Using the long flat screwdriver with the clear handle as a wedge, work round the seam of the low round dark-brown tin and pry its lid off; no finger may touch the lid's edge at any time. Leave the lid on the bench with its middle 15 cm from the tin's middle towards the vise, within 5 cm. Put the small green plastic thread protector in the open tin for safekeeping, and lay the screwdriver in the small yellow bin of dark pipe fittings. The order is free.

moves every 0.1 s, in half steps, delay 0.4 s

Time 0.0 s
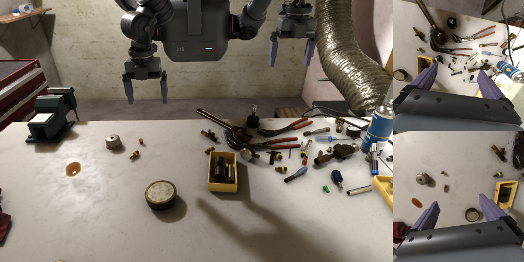C533 R462591423500600500600500499094e441522497 L570568436500600500600500499094e578506511

hold
L503502499500502500500
L513508500499508497500
L530520499499520493500
L546530499497534489500e538512504
L559540499497544485500e555518506
L571546498496554482500e562520510
L574548496493564478500e570524516
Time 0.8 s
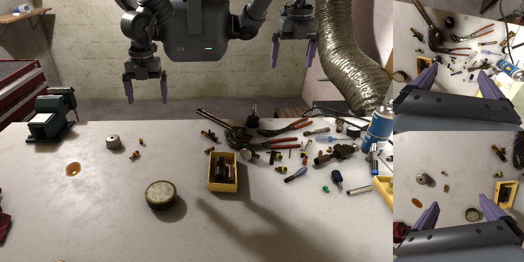C533 R462591423500600500600500499094e441522497 L573570436502600500600498494094e579506511

L575550494493570474500e575530521
L572546492492572471500e576534523
L565538488492572471500e574538527
L557530489491568469500e569540529
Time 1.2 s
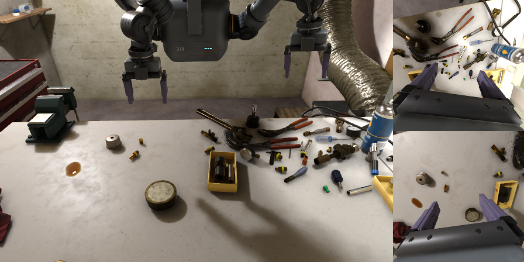C533 R462590423500600500600500499094e441522497 L584578435511599495592488464094e590509512

L548520489490560468500e563538530
L539512489491552470500e554534530
L531506491491542473500e544530525
L523502494493530478500e532524521
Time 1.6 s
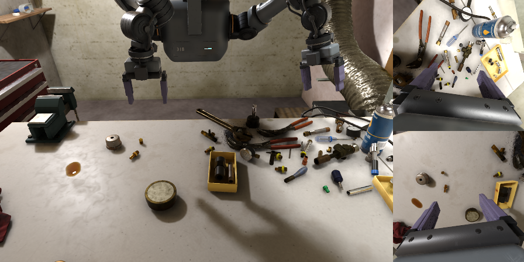C533 R462591423500600500600500499094e441522497 L602589433525594476549467420094e607517517

L513500496496520487500e520516513
L505500498497510492500e510508507
L503500499499502497500
hold
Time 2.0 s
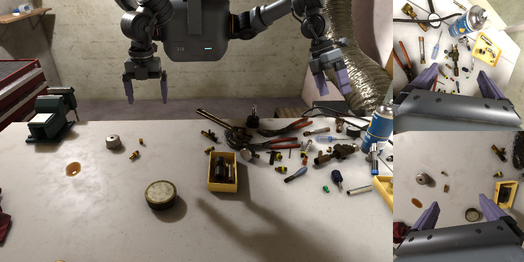C533 R462591423500600500600500499094e441522497 L610591430533585459508454412094e619524523

L500498500
hold
R500500500500494500500 L501506503503500499493
R500500500500482500500e499488506 L504518505508500497500
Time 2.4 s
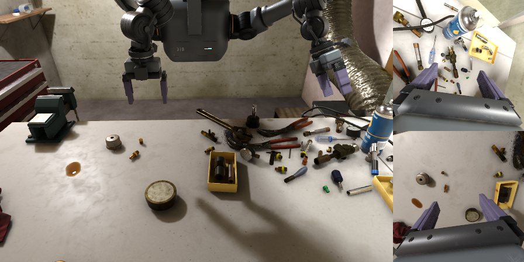C533 R462591423500600500600500499094e441522497 L611591430534583455500452412094e622527525

R500500500500472500500 L508534506516500495479
R500500500500470500500 L511552510524500492500
R500500500500470500500 L511550513524498492500
R500500500500470500500 L505524507
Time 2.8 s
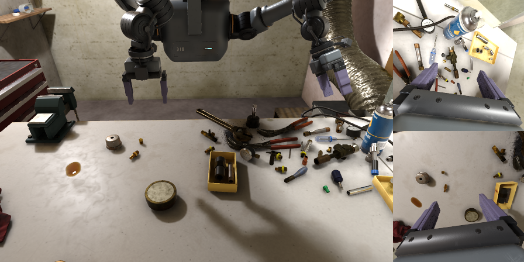C533 R462591423500600500600500503094e441522497 L612592430535583457500454411094e621527524

R500500500500468500500 L504518505508500497485
R500500500500464500500 L511540510519500494500
R500498500500464500500 L511546510522500491500
R500498500500462500500 L504524505
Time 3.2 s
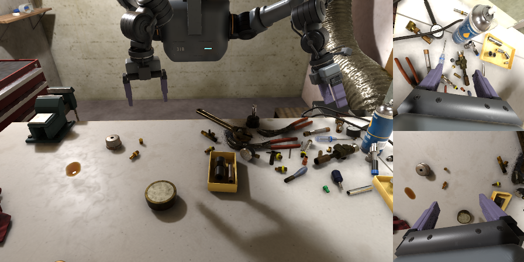C533 R462591423500600500597500526094e441520498 L614601432540587470498468405073e617528518

R500500500500462500500e497500501 L503516504508500497487
R500502500500462500500 L509538509516500495500
R498500499500462500500e498504499 L509546509519500494500
R500500500500464500500 L504526505511500497500
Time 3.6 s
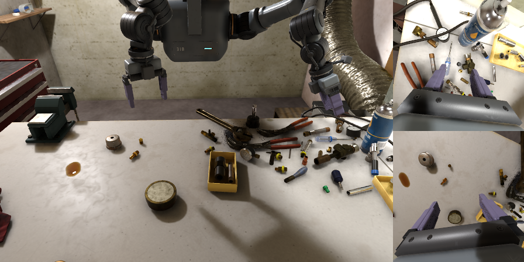C533 R462590423500600500586500551094e441518499 L615609434544588480497480402058e613530512

R500500500500464500500 L504516502505500498495
R500500500500462500500e498500499 L506538505509500496500
R500500500500462500500 L504546506511500497500
R500500500500462500500 L501524503
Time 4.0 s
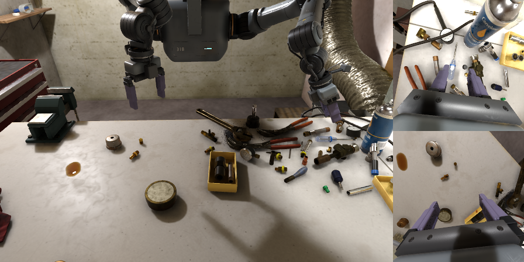C533 R462591423500600500567500574094e441518499 L617616435547588490497490401045e609532507

R500500500500464500500e498504499 L502516501503500499500
R500500500500468500500 L504536502504500497500e489516486
R500500500500470500500 L502544501505500498500e488518485
R500500500500470500500e499502497 L500526500
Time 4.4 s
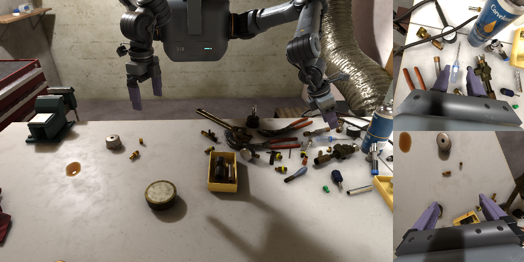C533 R462591423500600500542500591094e441518499 L618623436549587495496496400040e606536504

R500500500500470500500 L502510501
R500500500500470500500 L502516501
R500500500500476500500 L502520501
R500500500500488500500 L500512500
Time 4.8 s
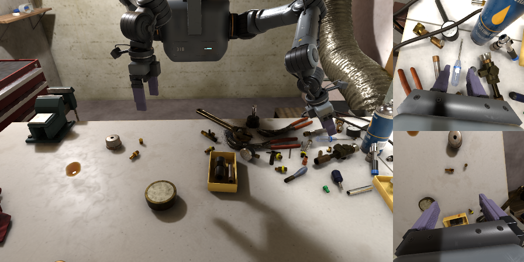C533 R462591423500600500518500598094e441518500 L618630436550587498496499400040e604539501

L500502500
R500500500
hold
L500502500
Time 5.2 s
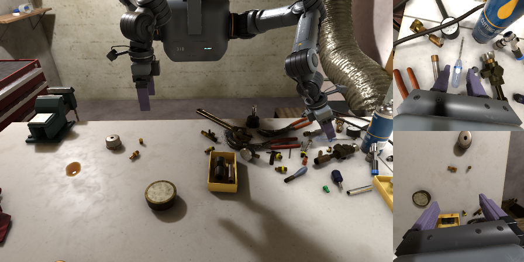C533 R462591423500600500498500600094e441518499 L618633437550587498496499400040e604541500

L500506500
L500510500
L499512502
L499512502
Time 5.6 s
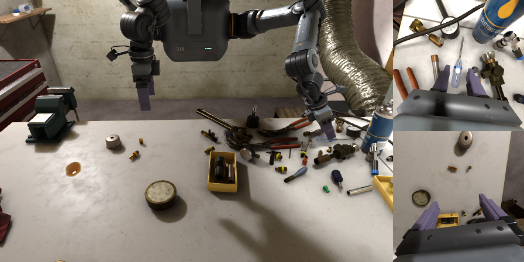C533 R462591423500600500498500600094e441518500 L618633437550587497496499400040e604541500

L502510501
L501510498
L501510498
L500510500
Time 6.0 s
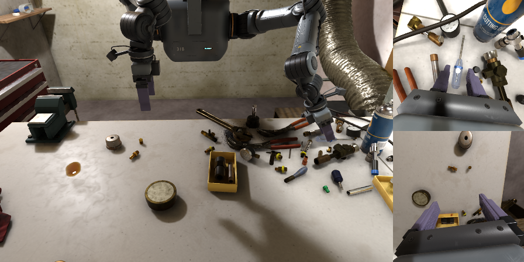C533 R462591423500600500498500600094e441518500 L618635437550587498496499400040e604542500

L500510500
L500508500
L500506500
L500506500
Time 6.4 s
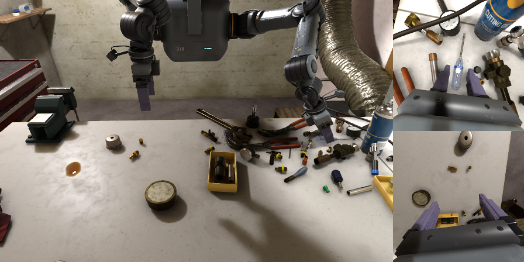C533 R462591423500600500498500600094e441518500 L618638437550587498496499400040e604543499

L500506500
L500506500
L500508500
L500500500
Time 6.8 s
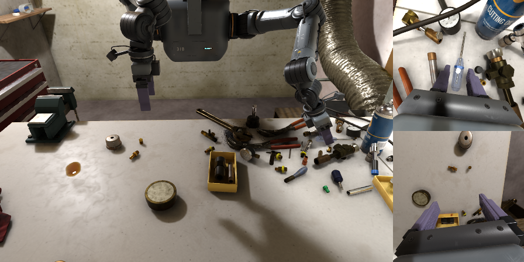C533 R462591423500600500498500600094e441518500 L618639437550587498496499400040e604544499

L500500500500500500500
hold
hold
hold
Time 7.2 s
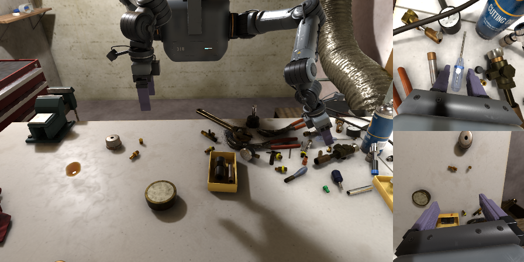C533 R462591423500600500498500600094e441517500 L618640437550587498497500400040e604545499

hold
L500500500500500500460
hold
hold
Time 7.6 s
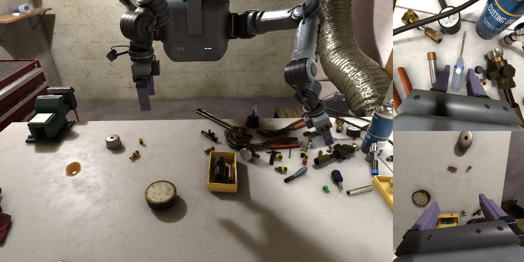C533 R462591423500600500498500600094e441518500 L618640437550587498497500400040e604545499

hold
hold
hold
hold
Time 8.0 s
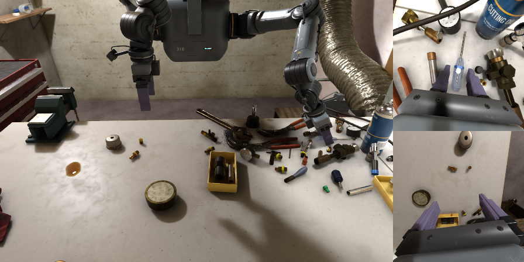C533 R462591423500600500498500600094e441518500 L618640437550587498497500400038e604545499

hold
L500486500
L497470501501502498500
L489450499501506498500
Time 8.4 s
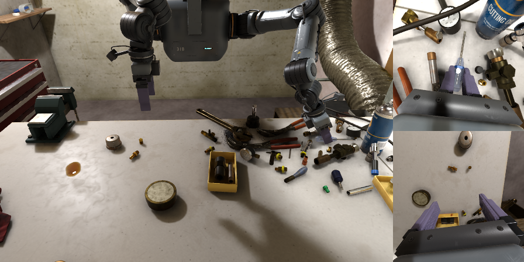C533 R462591423500600500498500600094e441518500 L618640437550587498497500400021e604545499

L476436499502510501500
L456428498500518500500
L438426497500528500500e491446518
L430424496500532500500e479434519
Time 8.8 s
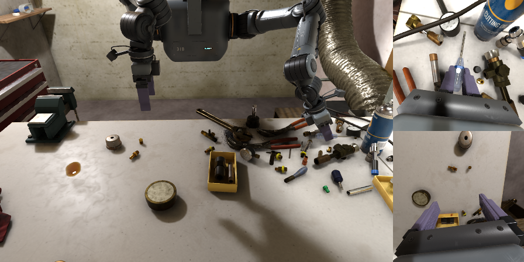C533 R462591423500600500498500600094e441518500 L618635437550586498495500400021e604543499

L432426496500530500500e477436519
L445442498502524501500
L460460500502518501500
L479478498
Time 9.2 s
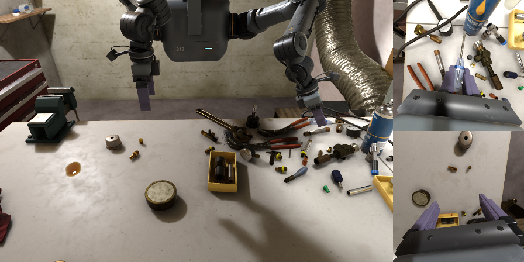C533 R462591423500600500498500600094e441518500 L607619437549587489478500402021e604533503

L494494499500502500500
hold
hold
B502498500
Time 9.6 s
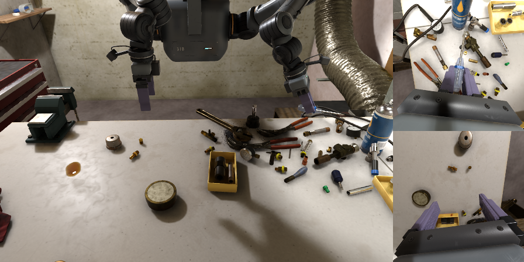C533 R462591423500600500498500600094e441518500 L596608436546587481462500407021e600523507

B507493500
B515485500
B524477500
B531470499
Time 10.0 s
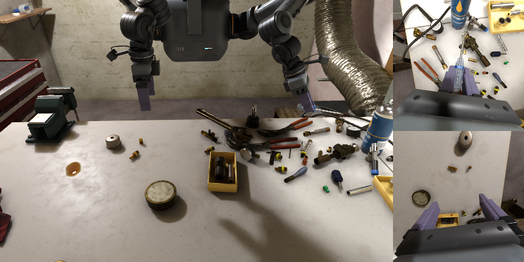C533 R462591423500600500498500600094e441518500 L596607436546587481462500407021e600523507

B536465499
B541461500
B544458500
B546456499
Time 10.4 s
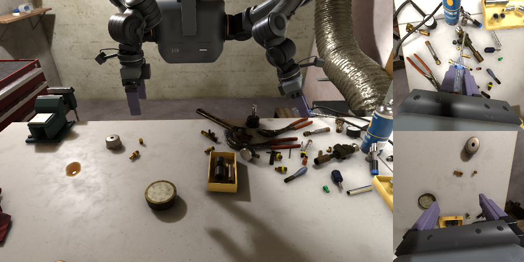C533 R454591415500600500498500600094e435517493 L588607429546587481462500407021e594523501

B546455499
B544457499
B541460500
B538464500
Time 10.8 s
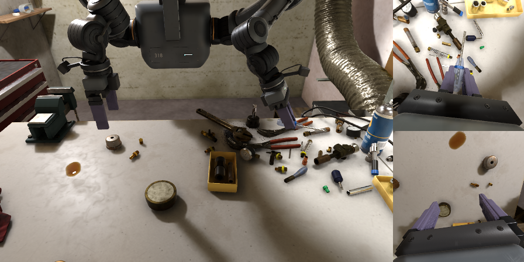C533 R436591397500600500498500600094e418518476 L569607410546587481462500408021e576523483

B533469500
B526475499
B518481499
B511489500
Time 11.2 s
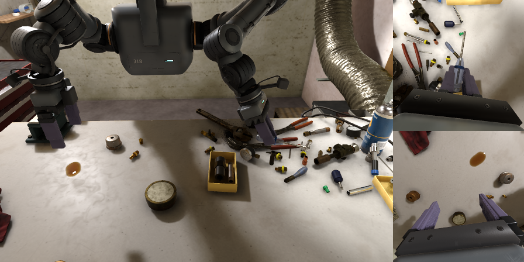C533 R416591377500600500498500600094e398518456 L550607390546587481462500408021e557523463

hold
hold
hold
hold
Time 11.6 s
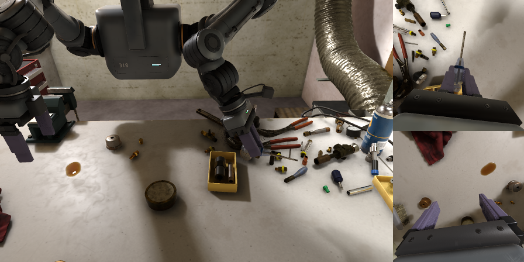C533 R405590367500600500499500600094e386518444 L539607379546587481462500408021e544523450

hold
hold
R503504499496492500500 L496500500500502500500
R507508499491484500500e471500499 L490500502500504500500e492490503
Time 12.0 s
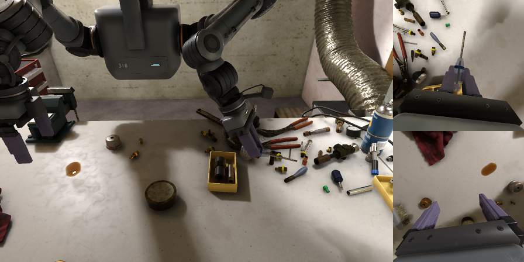C533 R406591367500600500498500600094e385518443 L539607379546587481462500408021e544523450

R511512501486478502500e456504498 L483500502500506500500e487482504
R513516500481472502500e450498501 L478500504500508500500e489484503
R516516499481468502500e448496505 L467504508500512500500e492490503
R518514500479466501500e449502503 L462504508500514500500e493492501
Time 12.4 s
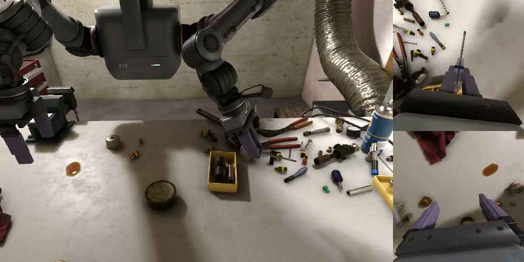C533 R406591367500600499496501600094e384517443 L539607379546587481461500408021e544523450

R516516499479468501500 L459502506500516500500
R516516499479468501500 L458502508500516500500
R518514500481468502500 L458502508500516500500
R517514502481468502500 L458504508500516500500
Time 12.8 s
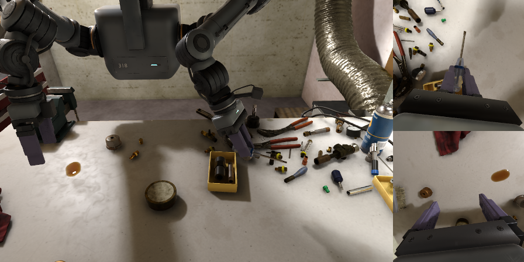C533 R409595366501599484472516595094e374517444 L532608381544587477454500411021e541519450

R517516502479468501500 L458504508500516500500
R516516499480468499500 L457504509500516500500
R518514500480468499500 L458502508500516500500
R517514502481468502500 L458502508500516500500
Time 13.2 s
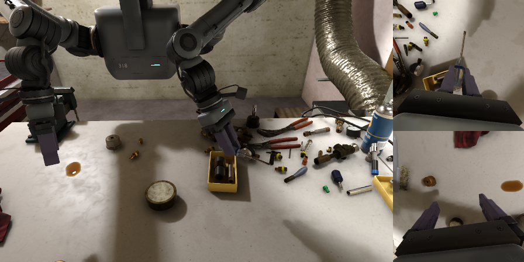C533 R413598366505595470449529581094e365517445 L523609383541587472443500418021e540518450

R517516502481468502500 L458504508500516500500e485492499
R519516503479468501500 L458504508498516499500e483490498
R519514503479468501500e467520499 L458502508500516500500
R519514503481468502500e464530495 L458502508499514502500
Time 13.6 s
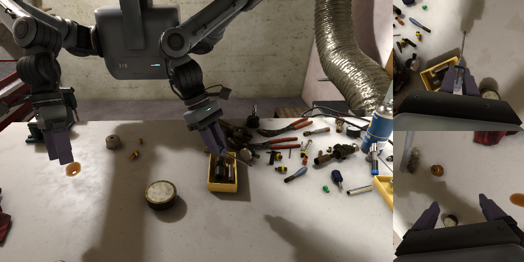C533 R417601367514589457431539561094e357518447 L513609384538586467433500426021e538518450

R519514503479468501500e461540493 L458504508500514500500
R519514503479468501500e462538496 L457504509500516500500
R519514503479468501500 L455502508500516500500
R521514504479466501500 L458502508500516500500
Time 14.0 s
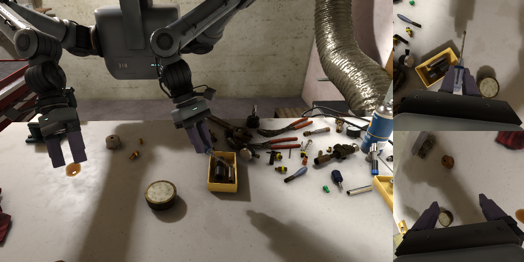C533 R421605367524583449418546535094e351521447 L504610386533586462425500434021e534516449

R519514503481466502500 L458504508500516500500
R520514506481468502500e470540498 L458502508500516500500
R518514505480468499500 L458502508498516499500
R518514505480468499500 L457504509498516499500
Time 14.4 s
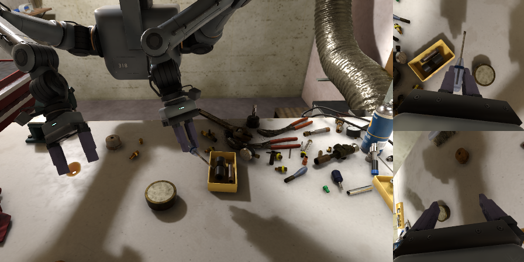C533 R426608368537574444412548506094e344528447 L494611389529586458417500444021e531515448

R520514506479468501500 L458506508500516500500e489508490
R521514507479468501500 L460508508500516500500
R519516507481468502500e483536498 L461510509499514502500
R517514506481468502500e484542496 L462512508500514500500
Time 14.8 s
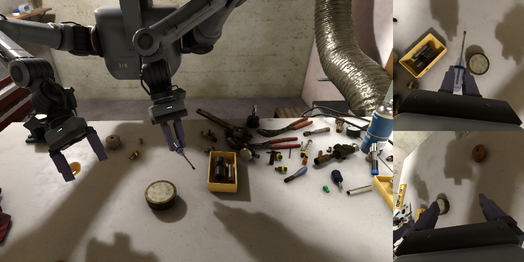C533 R430611368550566444414545477094e338536447 L485612391523586454411500455021e527515447

R517516506479466501500 L463516506500514500500
R519514507479466501500 L463518506500512500500
R520516510479468501500 L467520508500512500500
R520514510479468501500 L468522506500512500500
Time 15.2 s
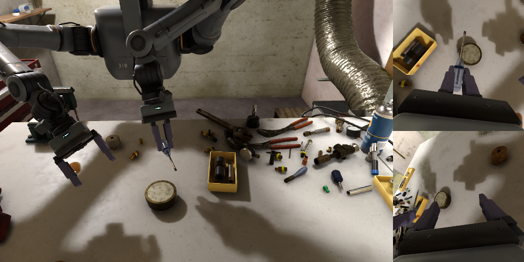C533 R434614370563559449423538450094e335542446 L476614393518586452406500465021e524516445

R518514509481468502500e501528494 L470526507500512500500
R517516506481468502500e505532491 L470528507500512500500
R516516508479468501500 L470528507500510500500
R518514509479468501500 L472526506499510502500
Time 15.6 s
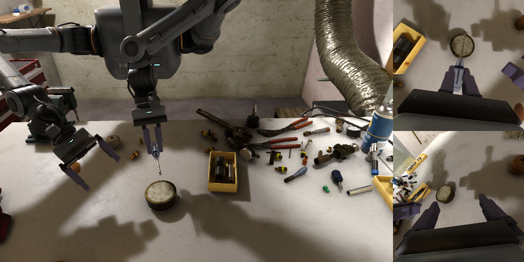C533 R439618372574552458438527426094e334548445 L468618394513586450403500475021e519518442

R518516509481468502500 L475524505499510502500
R518514509481468502500 L482518504500508500500
R512514508484474501500 L487512503
R508510506489482499500 L492506503500502500500
